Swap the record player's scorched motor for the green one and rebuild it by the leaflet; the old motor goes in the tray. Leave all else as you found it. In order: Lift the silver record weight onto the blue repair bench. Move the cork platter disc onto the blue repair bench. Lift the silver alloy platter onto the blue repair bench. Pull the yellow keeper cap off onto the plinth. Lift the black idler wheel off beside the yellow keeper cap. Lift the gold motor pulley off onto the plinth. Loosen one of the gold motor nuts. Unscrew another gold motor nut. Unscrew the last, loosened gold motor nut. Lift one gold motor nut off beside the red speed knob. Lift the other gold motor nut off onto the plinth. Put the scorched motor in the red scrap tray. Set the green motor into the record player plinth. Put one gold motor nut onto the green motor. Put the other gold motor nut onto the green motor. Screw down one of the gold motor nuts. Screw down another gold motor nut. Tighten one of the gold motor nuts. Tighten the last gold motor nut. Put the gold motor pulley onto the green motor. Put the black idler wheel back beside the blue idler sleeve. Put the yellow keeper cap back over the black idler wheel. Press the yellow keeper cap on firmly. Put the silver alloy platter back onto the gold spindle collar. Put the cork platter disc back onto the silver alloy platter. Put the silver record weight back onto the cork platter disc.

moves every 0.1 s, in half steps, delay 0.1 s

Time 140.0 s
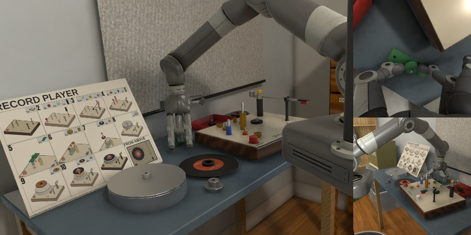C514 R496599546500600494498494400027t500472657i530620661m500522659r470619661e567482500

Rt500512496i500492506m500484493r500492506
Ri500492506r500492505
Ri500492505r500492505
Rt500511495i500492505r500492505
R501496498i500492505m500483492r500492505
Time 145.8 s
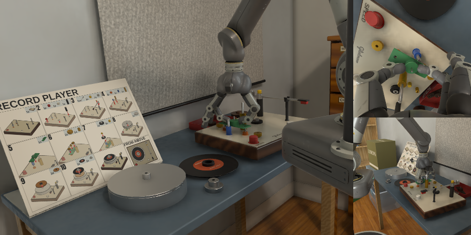C514 R542581522496600502408495540026t500473658i530595676m500522660r470595676e587444463

R500502500
hold
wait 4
R500506500
R500512500
R499512502
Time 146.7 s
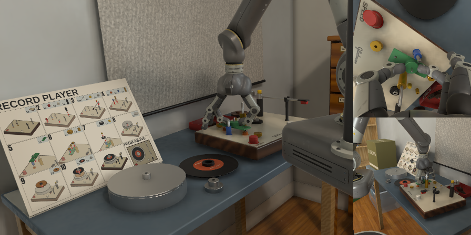C514 R542583523496600502408495540026t500473658i530595676m500522660r470595676e587445464

R499506504
R497502501
R496502499
R498502495
R500500494
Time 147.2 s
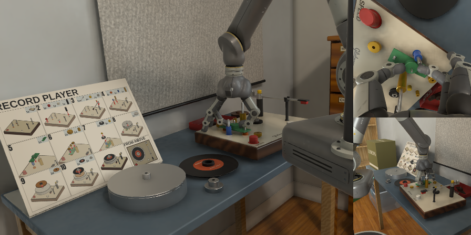C514 R542583522496600502408495540026t500473658i530595676m500522660r470595676e586445464

R503500497
R506500500
R505500504
R502500505
R498500506
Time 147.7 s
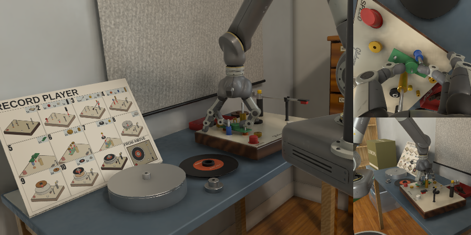C514 R542583522496600502408495540026t500473657i530595676m500522660r470595676e587445465

R494502504
R497502501
R499504497500500500500t500509496m500488495
Rt500503499m500496499
Rt500499500m500501500
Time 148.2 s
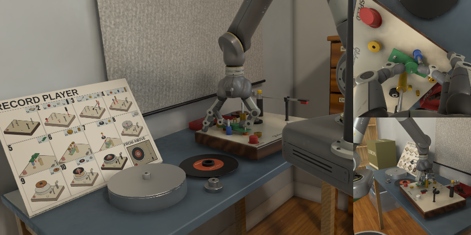C514 R542584523496600502408495540026t500473657i530595676m500522660r470595676e586445465

R500500500t500498500m500502500
Rt500497500m500503500
Rt500496500m500504500
Rt500495500i500514493m500505500r500514493
Rt500497500i500520489r500517491
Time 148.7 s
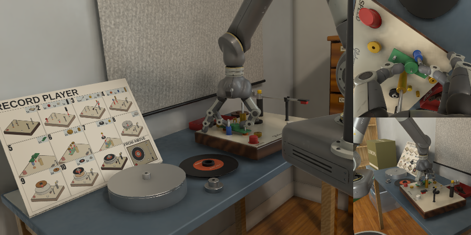C514 R542584523496600502408495540036t500468658i530598675m500527660r470598675e586445465

Rt500500501i500522486r500517490
Rt500501500i500515489r500516489
Ri500510492r500513490
Rt500501500i500506495r500509493
Ri500504497
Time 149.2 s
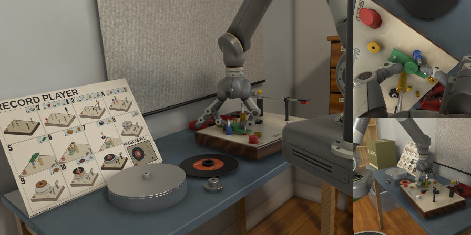C514 R542584523496600502408496540038t500468657i530621660m500529660r470621660e586445465

Rr500502498
Ri500501499
Rr500501499
Rr500504497
Ri500503497
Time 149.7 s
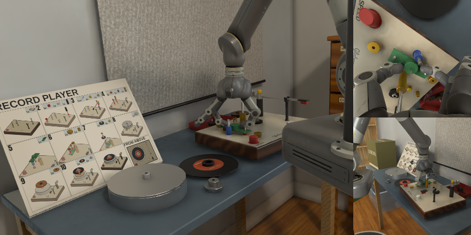C514 R542584523496600502408496540038t500468658i530622659m500529660r470622659e586445465

Rt500504500i500503497m500496500r500502498
R500498500t500505500m500495500
Rt500505500m500495500
R500498500t500499500m500495500
Rm500495500
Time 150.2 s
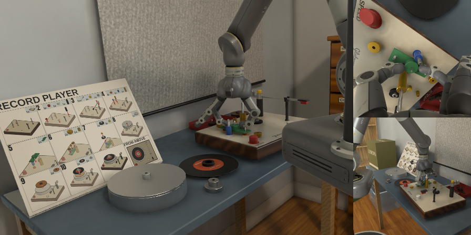C514 R542584522496600502408496540029t500472658i530621660m500525660r470625656e586445465

Rt500501499i500503497m500497499r500499501
Rt500506497i500500499m500492496r500494505
Rt500511496i500497503m500487493r500493506
Rt500511495i500494505m500486492r500493506
Rt500512496i500494505m500484493r500492506
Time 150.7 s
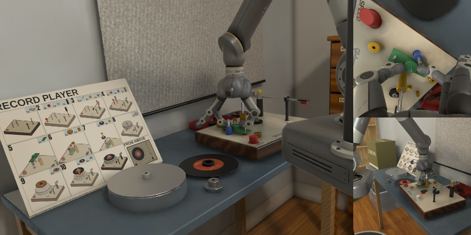C514 R542583522496600502408496540026t500473657i530616665m500521659r470618663e586445465

Ri500493505r500492506
Ri500494504r500492506
Rt500511495i500496503m500483492r500492505
Ri500495503r500492505
Ri500496502r500493504
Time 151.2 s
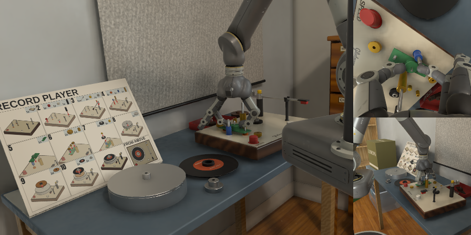C514 R542583522496600502408496540025t500473658i530608670m500522660r470606671e586445465

R499502504i500498501r500493504
R496502505i500497502r500494503
R495502502i500495502r500495502
R494502498i500497502m500484492r500496502
R498502495i500498501r500496502
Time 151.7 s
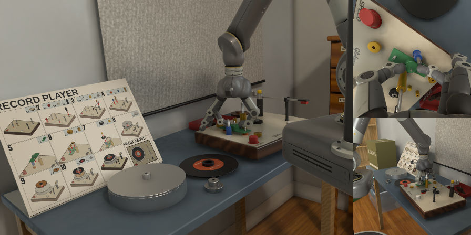C514 R541583522496600502408496540025t500473658i530601674m500521660r470598675e586445465

R502502494i500497501
R504502495i500499500
R507502498i500498501
R505502504i500496501
R502502505
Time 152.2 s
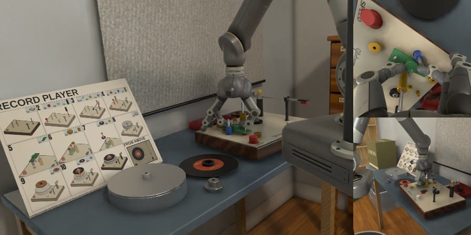C514 R542583522496600502408495540025t500473658i530598675m500522660r470595676e587445465

R498502506
R496502505
R497504501
R498506499t500508496i500499501m500487494
R499504497t500503499i500500501m500495499
